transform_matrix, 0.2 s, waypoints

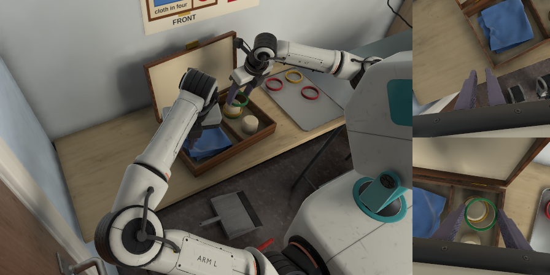R 621 -46 904, 31 3 -95, 10 -99 0, 69. L 453 240 993, 25 2 -97, -25 -96 -9, 19. Base. Camera -22 452 1652, 55 -32 -77, -48 -88 2
right matrix: 0.947 0.103 0.305 0.621 0.099 -0.995 0.031 -0.046 0.307 0.001 -0.952 0.904; gripper: 0.069
left matrix: 0.935 -0.248 0.255 0.453 -0.262 -0.965 0.021 0.240 0.241 -0.086 -0.967 0.993; gripper: 0.019
base: 0.000 0.000 0.000

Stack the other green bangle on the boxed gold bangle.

right matrix: 0.944 0.104 0.312 0.627 0.098 -0.995 0.036 -0.034 0.314 -0.003 -0.950 0.899; gripper: 0.063
left matrix: 0.935 -0.248 0.255 0.453 -0.262 -0.965 0.020 0.240 0.241 -0.085 -0.967 0.993
